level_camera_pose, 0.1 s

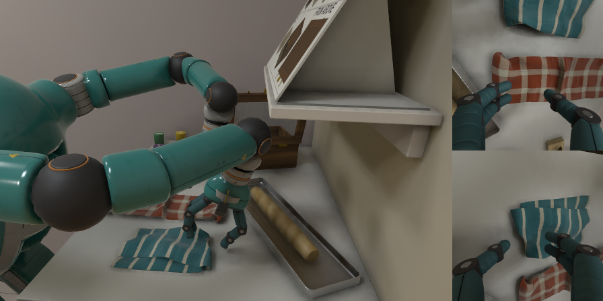R -28 405 539, -33 94 4, -94 -33 12, 56, tips 0 -37 145, 12 36 147, -12 35 146. L -52 381 706, -20 98 0, -98 -19 11, 52, tips 0 35 145, 12 -34 147, -12 -34 147. Base. Camera 1269, 1 37 93, 100 -2 0
R493601385467594504406467512056t500500500i500500500m500500500 L487595426480598500402481511052t500500500i500500500m500500500 B500500500

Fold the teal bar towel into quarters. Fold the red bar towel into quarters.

R494594382487599503402486515056i500501500m500501500 L481595427485599500402485511052t500501500i500500499m500500499
